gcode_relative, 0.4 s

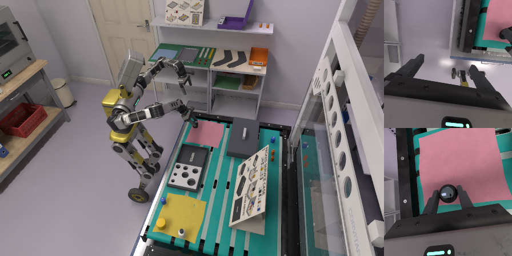R 513 77 52, 59 0 -81, 0 -100 0, 43. L 405 320 181, 26 0 -97, -16 -99 -5, 110. Base. Camera 826 -1231 1370, -18 68 -71, 98 21 -4

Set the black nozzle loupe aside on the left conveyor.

T1 G91 G1 X28.9 Y-59.4 Z37.8 A0.0 B0.0 C0.0 S38.6
